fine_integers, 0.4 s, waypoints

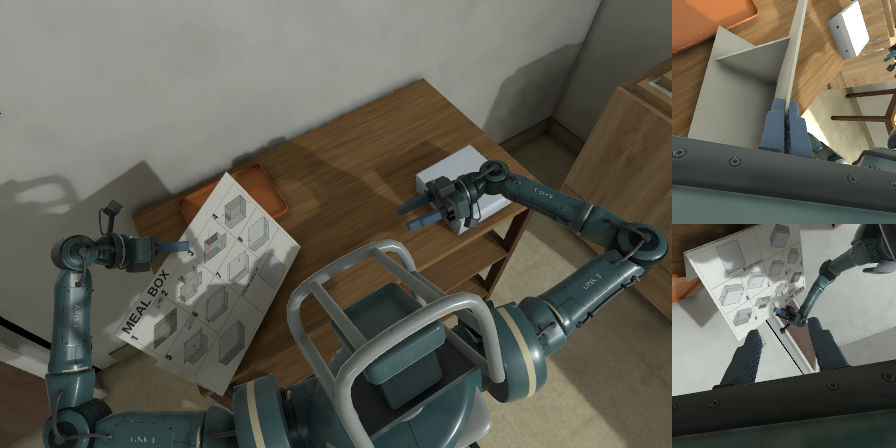R 376 -178 254, -5 99 -16, -94 1 33, 50. L 464 307 282, 22 -72 -66, -57 -65 51, 3. Base. Camera -115 83 1075, 54 -11 -83, -31 -95 -8
37647,-17804,25442,-11659,15731,13904,5021,46376,30669,28246,22839,-6119,5594,272,0,0,0

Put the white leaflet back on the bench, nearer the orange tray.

37619,-17847,25449,-11659,15725,13909,5021,50124,23875,27586,20905,-10075,3889,0,8,-2,0
